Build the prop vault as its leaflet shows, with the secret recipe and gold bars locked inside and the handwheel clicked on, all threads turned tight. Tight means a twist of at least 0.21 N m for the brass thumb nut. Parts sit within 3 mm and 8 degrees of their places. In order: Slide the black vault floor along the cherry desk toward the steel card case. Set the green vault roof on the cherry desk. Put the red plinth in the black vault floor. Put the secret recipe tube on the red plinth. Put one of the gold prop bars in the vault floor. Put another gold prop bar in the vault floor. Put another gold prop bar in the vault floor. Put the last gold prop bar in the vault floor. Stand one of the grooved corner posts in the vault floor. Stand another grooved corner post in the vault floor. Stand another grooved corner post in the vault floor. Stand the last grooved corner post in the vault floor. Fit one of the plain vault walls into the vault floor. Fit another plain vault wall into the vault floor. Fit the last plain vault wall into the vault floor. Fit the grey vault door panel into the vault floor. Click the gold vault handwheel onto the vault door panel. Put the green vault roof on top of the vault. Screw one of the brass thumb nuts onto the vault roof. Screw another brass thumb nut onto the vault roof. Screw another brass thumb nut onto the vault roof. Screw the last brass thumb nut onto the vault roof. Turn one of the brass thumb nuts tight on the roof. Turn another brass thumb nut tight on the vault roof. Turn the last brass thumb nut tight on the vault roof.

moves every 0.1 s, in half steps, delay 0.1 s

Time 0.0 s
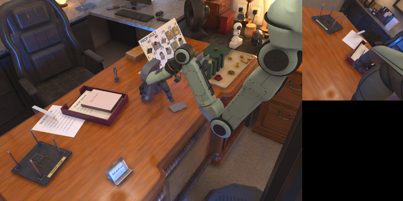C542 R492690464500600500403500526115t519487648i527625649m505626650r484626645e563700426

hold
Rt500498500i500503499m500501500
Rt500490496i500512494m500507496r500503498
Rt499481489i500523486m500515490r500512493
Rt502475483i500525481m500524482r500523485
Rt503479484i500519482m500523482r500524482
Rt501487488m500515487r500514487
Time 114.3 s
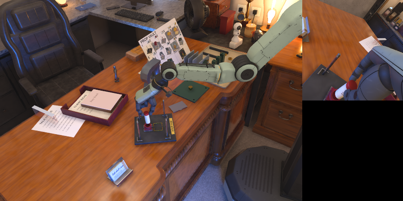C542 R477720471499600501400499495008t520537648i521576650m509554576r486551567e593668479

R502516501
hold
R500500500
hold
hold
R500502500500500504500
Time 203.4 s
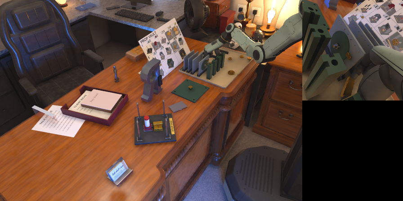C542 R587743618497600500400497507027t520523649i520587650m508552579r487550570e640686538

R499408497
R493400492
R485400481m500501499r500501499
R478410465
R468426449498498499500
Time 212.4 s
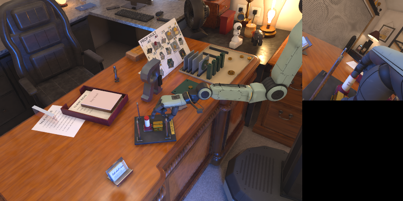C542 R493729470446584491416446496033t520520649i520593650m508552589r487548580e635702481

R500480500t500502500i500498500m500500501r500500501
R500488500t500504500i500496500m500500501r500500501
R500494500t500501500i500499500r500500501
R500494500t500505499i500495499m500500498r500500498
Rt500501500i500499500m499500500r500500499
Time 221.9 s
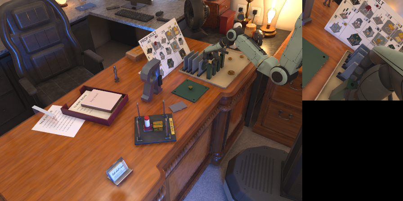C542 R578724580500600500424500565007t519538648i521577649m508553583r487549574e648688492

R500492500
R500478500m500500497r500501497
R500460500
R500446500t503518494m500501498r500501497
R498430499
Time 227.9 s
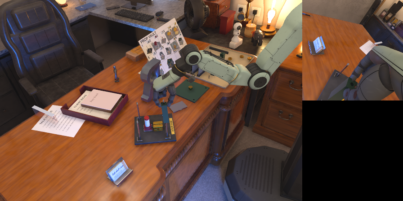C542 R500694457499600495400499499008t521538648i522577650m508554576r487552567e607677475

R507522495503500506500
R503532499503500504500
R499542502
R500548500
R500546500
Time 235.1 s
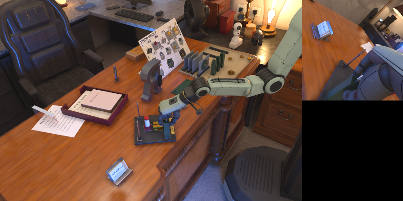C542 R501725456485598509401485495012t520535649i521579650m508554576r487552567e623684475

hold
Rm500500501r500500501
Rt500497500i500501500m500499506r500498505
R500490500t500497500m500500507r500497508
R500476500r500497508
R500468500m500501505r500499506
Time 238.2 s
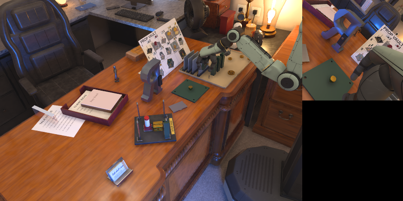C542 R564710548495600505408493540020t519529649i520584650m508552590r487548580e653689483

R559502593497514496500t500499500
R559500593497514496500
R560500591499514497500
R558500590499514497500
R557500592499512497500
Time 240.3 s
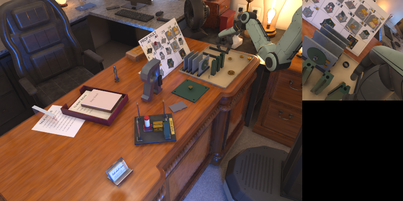C542 R605717611500600500425500566021t519528649i520584650m508552590r487548580e648684514

R498532499
R498522499
R498512499
hold
hold
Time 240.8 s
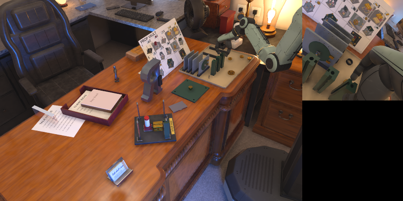C542 R605724611500600500425500566021t519528649i520584650m508552590r487548580e648684512

Rt500502500
R502500501t500505500i500497500
hold
Rt500504500i500497500
Rt500504500i500496500
hold
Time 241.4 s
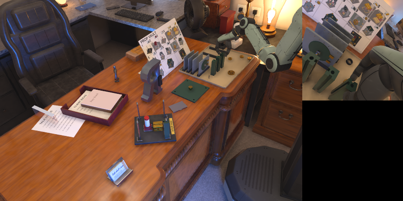C542 R605724611500600500425500566014t519533649i520581650m508552590r487548580e648684512

Rt500504500i500496500
Rt500504500i500496500
Rt500499500
Rt501506498i501494498m500500499r500500499
Rt501514496i502488496m500500496r500500496
Rt502521493i503483494
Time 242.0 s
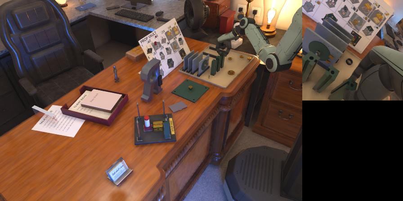C542 R605724611500600500425500566009t519536648i521577650m508552589r487548579e648684512

Rt502520494m500500496r500500496
Rm500500496r500500497
Ri502483495m500500496r500500497
Rm500500496r500501497
Rm500500496r500501497
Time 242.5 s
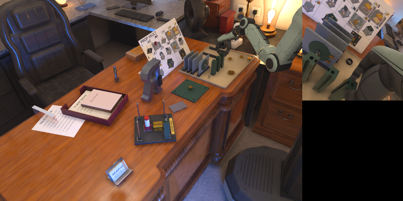C542 R605724611500600500425500566007t519538648i521576649m508553583r487549574e648684512

R500496500
R500484500m500500496r500501497
R500468500
R500452500
R500438500i503482494m500501499r500501498
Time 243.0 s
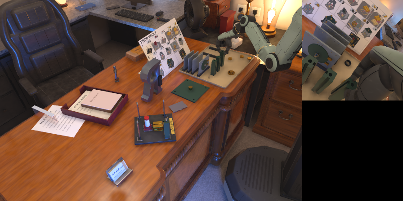C542 R605720611500600500425500566007t519538648i521577650m509553577r487550569e648684513

R498418499
R496404495
R488402484498496499500
R479406475498494499500
R466422461498494499500
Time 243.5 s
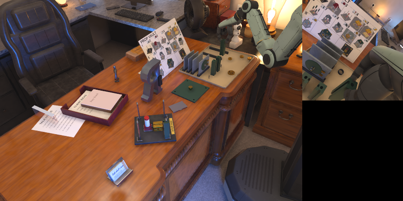C542 R603696609500600501424500564008t519538648i521576649m509554576r487551567e646682519

R453438448498492499500
R443458433498488499500
R436474425498486499500
R433490418498486499500
R432498420500486500500
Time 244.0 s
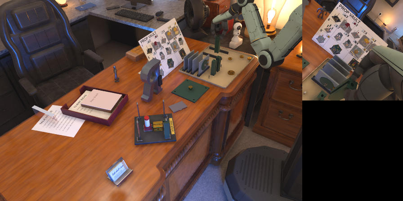C542 R589684592501600501418501557008t519538648i521576649m509554576r487551567e641681518

R430500419500486500500
R431498417498486499500
R432498420498486499500
R432500420499486502500
R432500420499486502500
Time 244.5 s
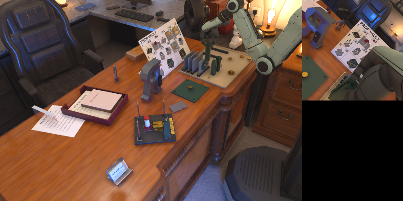C542 R569684570502600501411502546008t519538648i521576649m509554576r487551567e635683509

R432498420500486500500
R433498418500486500500
R431498417499486502500
R432498420499486502500
R432498420500486500500
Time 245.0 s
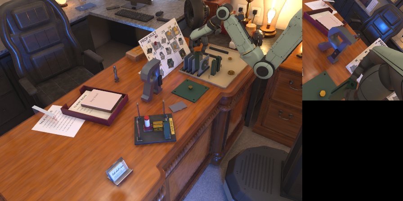C542 R550684548502600502406501534008t519538648i521576649m509554576r487551567e630684502

R432500420500486500500
R432500420499486502500
R432498420499486502500
R434498421499486502500
R434500419500486500500
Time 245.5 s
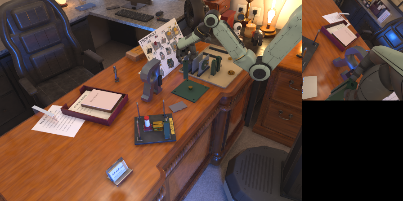C542 R531684526503600503402502521008t519538648i521576649m509554576r487551567e621682497

R432498420500488500500
R432498420499486502500
R434498421499486502500
R438500426499488502500
R439502428499488502500
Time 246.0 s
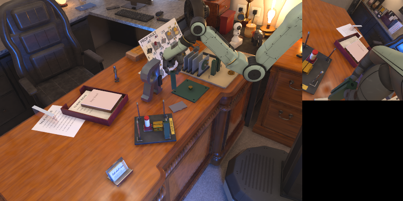C542 R512684505503600504400503509008t519538648i521576649m509554576r487551567e609678491

R446506437499488502500
R452508445499490502500
R466512461499494502500
R480514478499496502500
R493508492
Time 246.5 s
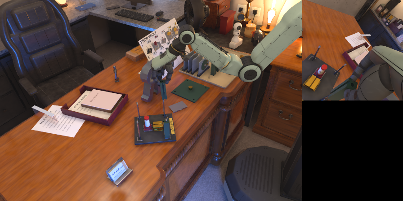C542 R499687490503600504400503500008t519538648i521576649m509554576r487551567e601674486

R500502500
Rt504518494r500501500
hold
hold
R499504502
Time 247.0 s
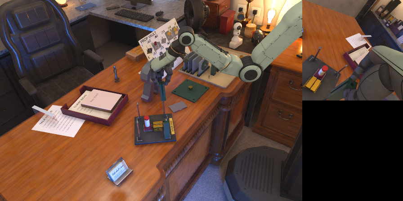C542 R499687489502600504400502499008t521538648i521576649m509554576r487552567e601674486

R501508503502498501500
R502510501
R500508500
R500510500t501518495
R500510500
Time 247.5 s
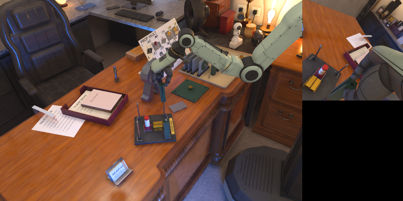C542 R499690490502600504400502498008t521538648i521576649m509554576r487552567e602674486

R500510500
R500510500
R501510498
R501508498
R500504500
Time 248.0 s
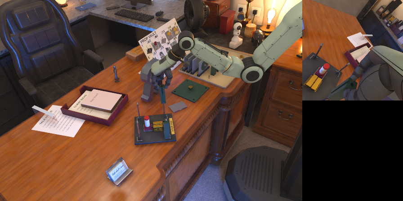C542 R499693489502600504400502498008t520538648i521576649m509554576r487552567e603675486

hold
hold
R504508505496498503500
R507518508491496504500
R507522508493496505500
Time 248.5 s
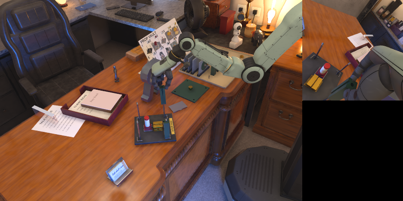C542 R499695490501600502400501497008t520538648i521576649m509554576r487552567e604676486

R504524505495498504500
R502532501
R500540500
R500546500
R502548501
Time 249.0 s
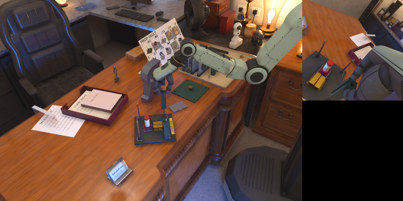C542 R500704491499600499400499496008t520538648i521576649m509554576r487552567e609678487

R502546501
R502544501
R500542500499500502500
R500540500498500504500
R500530500
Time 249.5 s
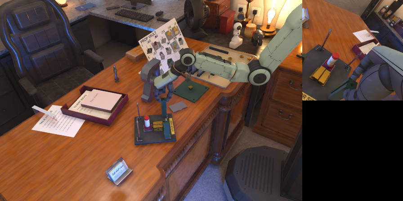C542 R500715491499600499400499496008t520538648i521576649m509554576r487552567e613680487

R500520500
R500514500
R500510500
R500506500
hold
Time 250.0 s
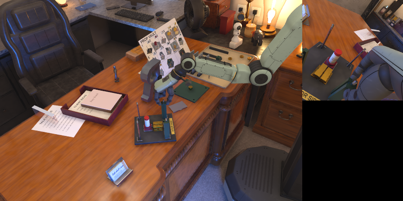C542 R500722491497600499400497496008t520538648i521576649m509554576r487552567e615681487

hold
Rt500509498i501491498
Rt500499500i500499500
Ri500501500
hold
R502502501498500499500t500499500i500501500
hold
R500500500t500496500i499504500
hold
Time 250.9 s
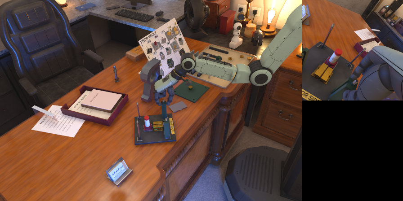C542 R500722491498600498400498496011t520535649i520579650m509554576r487552567e615681487

hold
R501500498t500497500i500501500m500499505r500498504
R501492498m500498508r500497507
R500480500m500498509r500497508
R500470500m499500507r500498507
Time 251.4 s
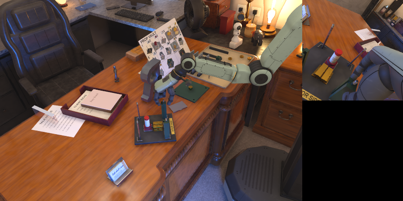C542 R500721491498600498400498496017t520531649i520583650m509552580r487550571e615681487

R501466503t500499500m499501505r500499505
R509466509500502500500m500500503r500500504
R518464521500504500500m500501502
R534470539500508500500m500501502
R550482559501510498500
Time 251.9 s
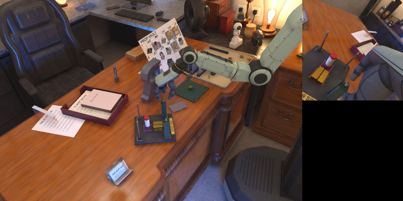C542 R502712493497600498400497498018t520530649i520583650m508552588r487548579e615681487

R562494574501514498500m500500501
R568500580501516498500
R572500582501516498500
R571500584501516498500
R571502584501516498500t500499500i500501500
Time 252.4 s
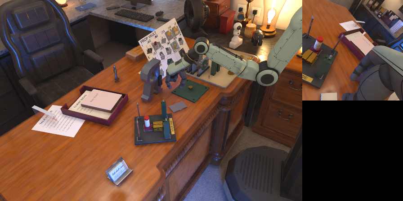C542 R519710512497600499401497511019t520530649i520583650m508552590r487548580e627685490

R571502584501516498500
R571500584501516498500
R570500585502516496500
R571502584502516496500
R571502584501516498500
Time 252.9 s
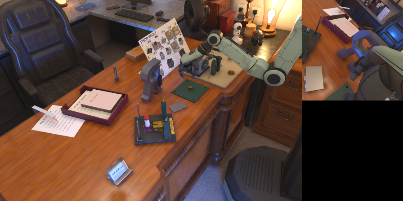C542 R539710535498600499403498526020t519529649i520584650m508552590r487548580e638687491

R571502584501518498500
R571500584501518498500
R571500584502516496500
R571500584502516496500
R571500584501516498500
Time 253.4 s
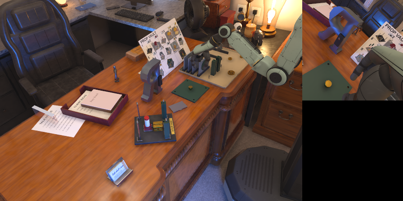C542 R559710557498600499408499540020t519529649i520584650m508552590r487548580e644688493

R571502584501516498500
R571500584501516498500t500499500
R569500583502516496500
R571500584502516496500
R571500584501518498500
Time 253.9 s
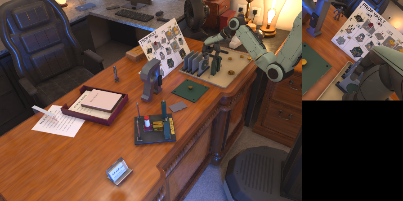C542 R578710579499600499416499554020t519528649i520584650m508552590r487548580e645687499

R565502578501516498500
R557508567501514498500
R543512551501510498500i499501500
R525518529501506498500
R510516515
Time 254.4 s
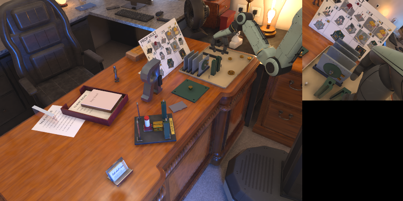C542 R595712598499600499423500564021t519528649i520584650m508552590r487548580e647686507

R503508504
R500500500503500499500
hold
hold
R497514501
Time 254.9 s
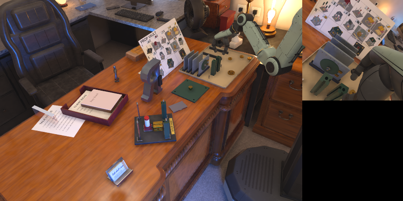C542 R597714600500600500424500565021t519528649i520584650m508552590r487548580e647686507

R496528503501500498500
R497538501
R498540499
R498534499
R498522499
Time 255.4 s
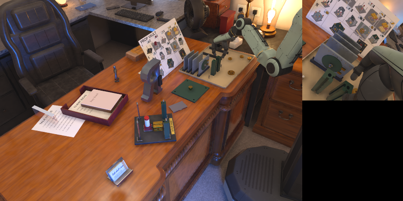C542 R596721601501600500424500565021t519528649i520585650m508552590r487548580e647686505

hold
R500504500
R500500500
Rt500503500i500497500
Rt500505500i500495500
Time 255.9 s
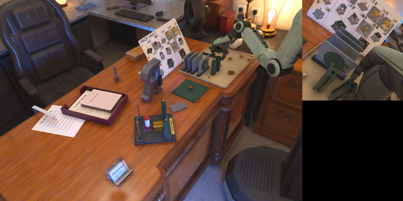C542 R596724600501600500424500565021t519528649i520585650m508552590r487548580e647686505

R502500501
Rt500504500i501495500
Rt500504500i501495500
Ri501495500
Rt500504500i500495500
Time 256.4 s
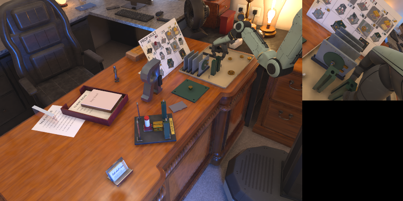C542 R596724601501600500424500565012t520534649i521578650m508552590r487548580e647686505

Rt500503499i500496499
Rt501510497i501489497m500500497r500500497
Rt502518495i503483494m500499496r500500496
Rt502520494i503481494
Rt502520494i503481494m500500496r500500497
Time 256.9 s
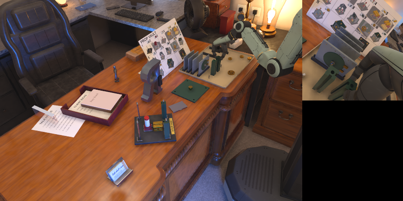C542 R596724601501600500424500565008t520536648i521575650m508552587r487549577e647686505

Rm500500496r500500497
Rm500500496r500500497
Rm500500496r500501497
R500492500m500500496r500501497
R500476500
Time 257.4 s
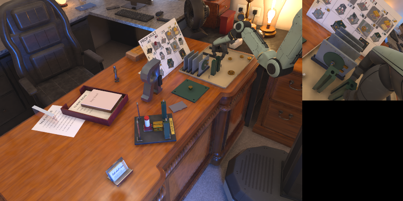C542 R596724601500600500424500565008t519536648i521575650m508552581r487549572e647686505

R500460500m500500497r500501497
R501446498
R498428499m500501498r500501498
R496410498
R490402493i503481493m500502499r500501499
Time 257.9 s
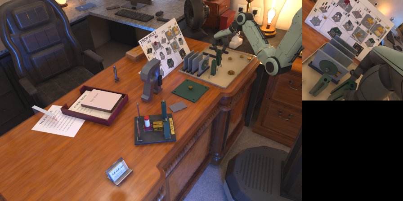C542 R596710600500600501424500565008t519536648i521575650m508553577r487551568e646685508

R482404483500498500500
R468412471500494500500
R454428459498492499500
R442448448498490499500
R430466440500488500500
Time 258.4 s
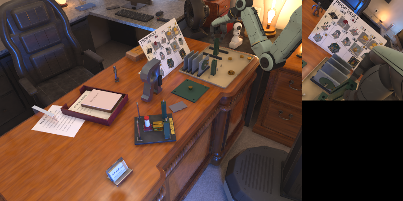C542 R589688594500600502422499563009t519536648i521575650m508554576r487551568e641683515

R422482433500488500500
R422492430500486500500
R423498429499486502500
R423500429499486502500
R422498430499488502500
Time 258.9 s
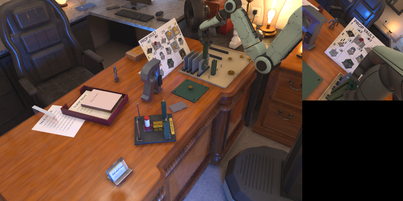C542 R566684575501600502415499552009t519536648i521575650m508554576r487551568e634683511

R422498430499488502500
R422498430501486503500
R420498430501486503500
R421500428500486500500
R423500429500488500500
